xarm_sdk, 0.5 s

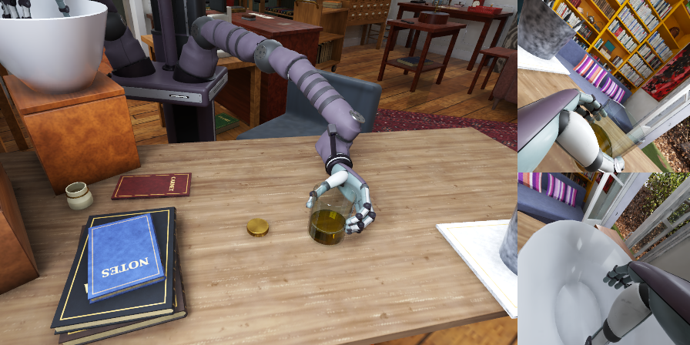R 568 -16 368, 0 0 -100, 100 0 0, 114, tips 15 -24 137, 21 109 141, 4 109 141, -13 110 136, -28 111 118. L 767 680 77, 87 -45 -19, -46 -89 0, 75, tips 16 2 140, 21 -88 141, 4 -89 140, -13 -88 136, -28 -85 120. Camera 1277 608 503, -82 -13 -56, -18 98 3
right.set_servo_cartesian([568.5, -15.9, 368.5, -179.9, 0.1, 90.1])
right.set_gripper_position(850)
right.move_thumb(15.1, -24.4, 137.4)
right.move_index(21.1, 109.2, 140.6)
right.move_middle(3.9, 109.5, 140.5)
right.move_ring(-12.6, 110.0, 135.9)
right.move_little(-28.1, 111.1, 118.2)
left.set_servo_cartesian([767.3, 680.4, 76.8, -179.5, -79.1, -28.0])
left.set_gripper_position(557)
left.move_thumb(15.8, 1.6, 140.0)
left.move_index(20.6, -87.7, 140.5)
left.move_middle(3.8, -88.8, 140.3)
left.move_ring(-12.6, -87.5, 135.9)
left.move_little(-27.7, -85.1, 120.5)

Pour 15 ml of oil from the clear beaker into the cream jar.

right.set_servo_cartesian([568.3, -16.2, 368.5, -180.0, 0.1, 90.1])
left.set_servo_cartesian([763.8, 596.1, 131.9, -177.2, -78.4, -44.9])
left.set_gripper_position(446)
left.move_thumb(16.7, -33.0, 137.0)
left.move_index(20.0, -65.9, 137.6)
left.move_middle(4.1, -79.2, 139.1)
left.move_ring(-12.7, -82.0, 134.9)
left.move_little(-27.7, -84.9, 120.5)
